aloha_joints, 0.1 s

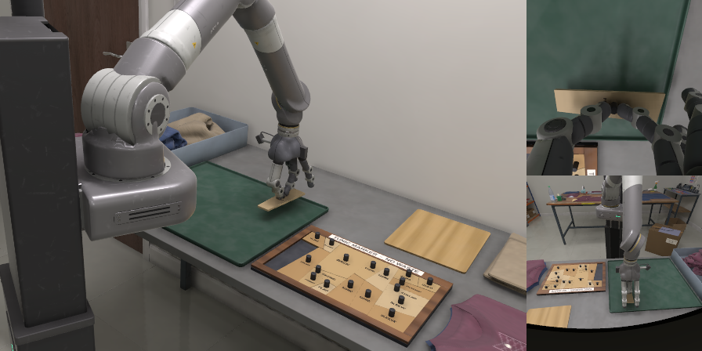R joints -35 54 -9 90 2 41 -14, 597 284 69, 3 1 -100, 93 38 3, 7, tips 0 -17 175, 30 102 173, 0 14 177, -30 102 173. Torso joints 857. Base. Camera -195 -849 713, 49 77 -40, 86 -51 8
[-0.604, 0.945, -0.161, 1.574, 0.036, 0.708, -0.238, 0.05, 0.000, -0.017, 0.175, 0.030, 0.102, 0.173, 0.000, 0.014, 0.177, -0.030, 0.102, 0.173, 0.857, 0.000, 0.000, 0.000]

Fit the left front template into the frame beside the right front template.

[-0.557, 0.879, -0.150, 1.698, 0.046, 0.649, -0.272, 0.00, 0.000, -0.006, 0.171, 0.030, 0.097, 0.175, 0.000, -0.004, 0.169, -0.030, 0.098, 0.175, 0.857, 0.000, 0.000, 0.000]
